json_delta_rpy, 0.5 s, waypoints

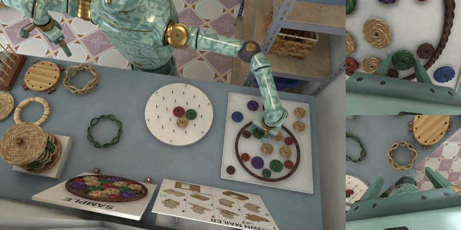R 397 -209 281, 1 0 -100, -33 -94 0, 110. L 344 732 20, 0 0 -100, -21 -98 0, 57. Base. Camera 860 514 1140, -37 -16 -92, -37 93 -1

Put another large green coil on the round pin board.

{"right": {"position": {"x": 0.0, "y": -0.2, "z": 0.0}}, "left": {"position": {"x": 7.8, "y": -32.6, "z": 57.5}, "rotation": {"roll": 0.0, "pitch": -0.1, "yaw": -5.2}, "grip": 0.44}, "base": {"forward": 0.1, "left": 0.0, "turn_left": 0.0}}
